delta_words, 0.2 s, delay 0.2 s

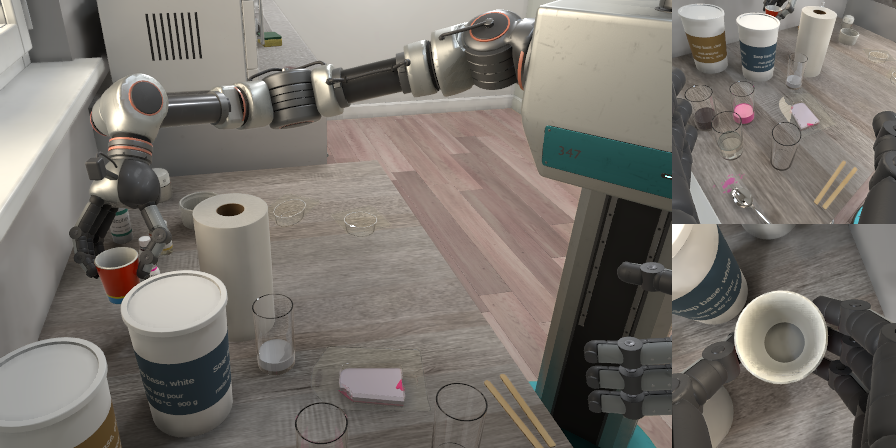R -296 432 655, -3 78 -63, -100 0 5, 45, tips 0 -33 145, 23 27 146, 0 30 146, -23 22 147. L 237 298 371, -83 25 50, 51 -3 86, 126, tips 0 76 145, 23 -74 147, 0 -74 147, -23 -74 147. Base. Camera 583, 0 49 87, 100 0 0

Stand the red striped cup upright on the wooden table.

R left 1 away 2 tipaway 0 close 15t500509498i500496499m500495499r500495499 L left 1 up 1 away 2 tipaway 0 B480477410
